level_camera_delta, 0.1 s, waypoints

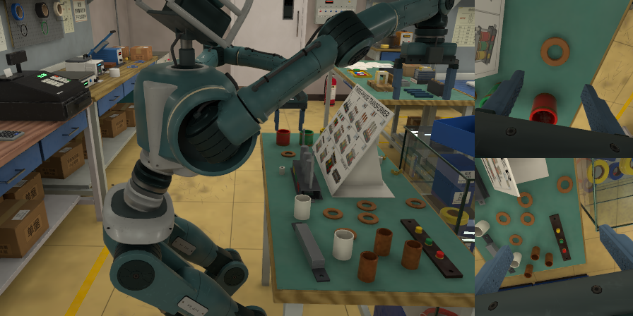R 445 217 952, 0 100 -7, 100 0 -1, 110. L 183 427 1352, -1 100 0, -100 -1 -3, 73. Base. Camera 525, 0 37 93, 100 0 0

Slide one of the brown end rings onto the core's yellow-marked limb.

R501505501501518500500 L502504502500504500501 B499500500
